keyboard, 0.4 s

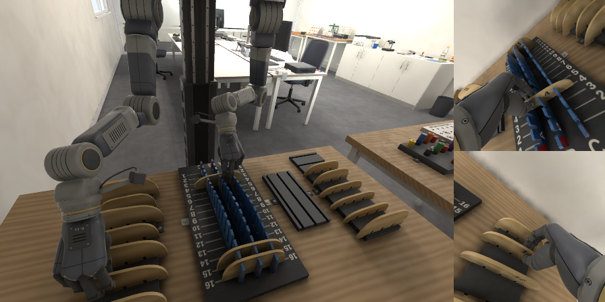R -211 455 188, 1 100 -4, 32 -4 -95, 14, tips 15 32 125, 24 61 126, 6 61 125, -10 40 66, -21 39 60. L 23 469 530, -1 100 -7, -28 6 96, 1, tips 14 -39 124, 23 -55 125, 6 -55 125, -10 -43 56, -22 -41 51. Base. Camera 517, 4 58 82, 100 -6 0

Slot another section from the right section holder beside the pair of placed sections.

R> x14 thumb 0 4 0 index 0 -6 0 middle 0 -7 0 L> r5 s1 z7 thumb 0 16 4 index 1 -10 2 middle 0 -10 3
